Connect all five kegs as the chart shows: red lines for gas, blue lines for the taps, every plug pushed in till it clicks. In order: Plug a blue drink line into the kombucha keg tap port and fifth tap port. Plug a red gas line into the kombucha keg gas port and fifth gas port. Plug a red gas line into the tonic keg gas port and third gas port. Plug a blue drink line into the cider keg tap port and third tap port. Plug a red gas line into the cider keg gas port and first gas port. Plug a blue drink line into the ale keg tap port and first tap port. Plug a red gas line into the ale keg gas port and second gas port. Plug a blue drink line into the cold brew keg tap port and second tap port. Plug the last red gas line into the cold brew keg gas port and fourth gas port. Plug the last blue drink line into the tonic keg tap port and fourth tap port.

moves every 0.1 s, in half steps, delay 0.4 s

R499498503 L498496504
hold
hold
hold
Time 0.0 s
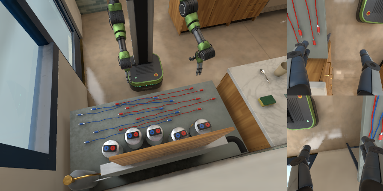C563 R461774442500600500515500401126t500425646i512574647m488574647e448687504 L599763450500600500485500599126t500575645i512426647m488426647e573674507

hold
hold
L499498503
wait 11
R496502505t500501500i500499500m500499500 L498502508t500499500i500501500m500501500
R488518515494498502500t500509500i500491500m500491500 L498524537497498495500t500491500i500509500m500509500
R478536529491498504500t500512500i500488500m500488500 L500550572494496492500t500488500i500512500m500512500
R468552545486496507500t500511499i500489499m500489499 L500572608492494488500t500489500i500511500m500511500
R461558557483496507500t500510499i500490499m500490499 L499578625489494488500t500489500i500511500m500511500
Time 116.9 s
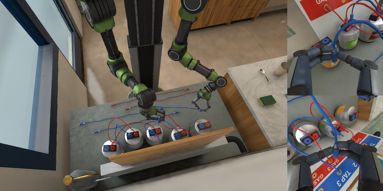C563 R525727324560578483580440503006t500489626i512511630m488513630e460699399 L590754346471543414412523541006t500511626i512488630m488487631e554701433

R639504467499478498500 L497490442482492519500
R606508461497484499500 L497506463487496513500
R568512457499490498500 L496520483
R531510467 L496518498
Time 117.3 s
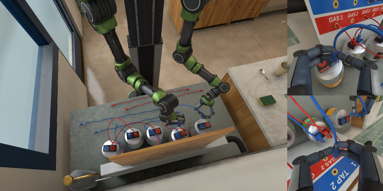C563 R553729318562578492578440515006t500489626i512511630m488513630e477692386 L591747331471525407406512532006t500511625i512488630m488487631e561701428

R511504483
L497500502
hold
hold
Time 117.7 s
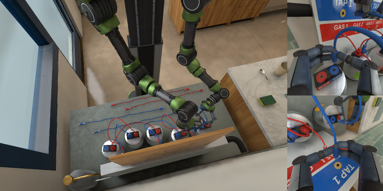C563 R571731311562578498576440523006t500489626i512511630m488513630e488684376 L591749325472516405405507529006t500511625i512488630m488487631e565701424

hold
hold
hold
hold
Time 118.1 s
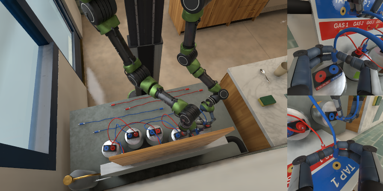C563 R571731310563578498576439523006t500489626i512511630m488513630e488683376 L591750325472516405405507529006t500511625i512488630m488487631e565701424

R495496503 L495498503
L495496503
hold
R497498502
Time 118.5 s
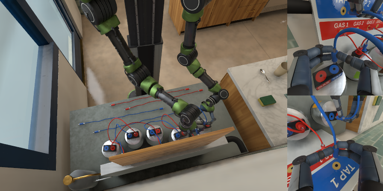C563 R572731310563578498576439523006t500489626i512511630m488513630e488683376 L591750324472516405405507529006t500511625i512488630m488487631e565701424

hold
hold
hold
L497498502
